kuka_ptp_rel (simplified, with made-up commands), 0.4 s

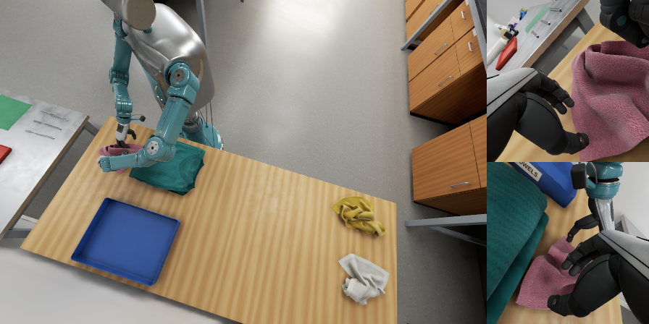R joints 42 1 -69 101 6 -88 51, 402 98 888, 0 0 -100, 92 39 0, 43, tips 15 18 124, 21 76 125, 4 76 125. L joints 73 34 -95 71 103 -32 -39, 554 137 838, 3 -5 -100, -48 88 -5, 44, tips 15 -17 124, 21 -77 125, 4 -76 125. Torso joints 344. Base. Camera 291 830 1887, -29 -23 -93, -77 64 7

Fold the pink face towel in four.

R: PTP_REL {A1 -2.82, A2 -2.01, A3 -1.81, A4 -5.82, A5 -7.07, A6 3.22, A7 5.78}
R: GRIP(44.0)
L: PTP_REL {A1 -0.21, A2 -0.28, A3 -0.73, A4 -1.25, A5 1.96, A6 0.55, A7 -2.11}
L: GRIP(43.9)
SET_torso({t1 1.2})
